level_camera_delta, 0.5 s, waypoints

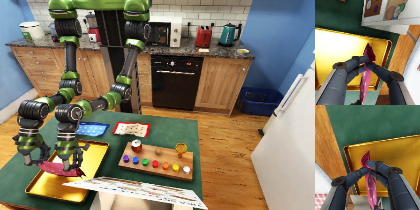R -511 614 367, -2 99 -12, 21 12 97, 0, tips 0 -4 141, 12 6 144, -12 7 144. L -352 614 345, -2 99 -12, -7 -13 -99, 0, tips 0 5 141, 12 -6 144, -12 -7 144. Base. Camera 1534, 0 63 78, 100 0 0

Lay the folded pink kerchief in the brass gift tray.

R511572575510500498500t500517491i500487493m500484492 L511572574510500498500t500483491i500515493m500514493 B500500500
